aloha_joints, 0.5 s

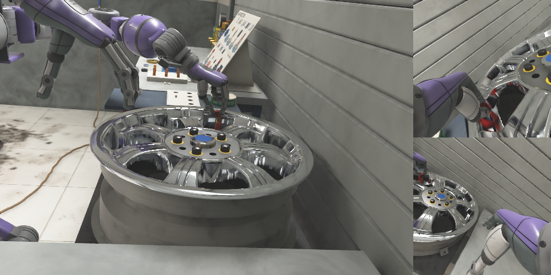R joints 147 85 -72 128 91 -93 43, 418 -311 1043, 0 0 -100, 100 0 0, 96, tips 15 -12 123, 21 106 124, 4 106 125, -13 107 122. L joints 127 46 -94 97 53 -46 50, 675 136 888, 26 -8 -96, -92 28 -28, 2, tips 15 -34 124, 16 -58 125, 6 -44 67, -10 -42 59. Torso joints 291. Base. Camera 525 -830 1197, 12 92 -37, 99 -9 10
[2.210, 0.808, -1.644, 1.686, 0.925, -0.797, 0.874, 0.02, 0.015, -0.034, 0.124, 0.016, -0.058, 0.125, 0.006, -0.044, 0.067, -0.010, -0.042, 0.059, 2.561, 1.476, -1.259, 2.230, 1.580, -1.624, 0.751, 1.00, 0.015, -0.012, 0.123, 0.021, 0.106, 0.124, 0.004, 0.106, 0.125, -0.013, 0.107, 0.122, 0.291, 0.000, 0.000, 0.000]

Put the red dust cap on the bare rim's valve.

[2.278, 0.654, -1.655, 1.423, 1.310, -0.984, 0.576, 0.00, 0.016, -0.039, 0.122, 0.017, -0.054, 0.124, 0.006, -0.044, 0.067, -0.010, -0.042, 0.060, 2.561, 1.475, -1.259, 2.231, 1.580, -1.624, 0.752, 1.00, 0.015, -0.012, 0.123, 0.021, 0.106, 0.124, 0.004, 0.106, 0.125, -0.013, 0.107, 0.122, 0.291, 0.000, 0.000, 0.000]
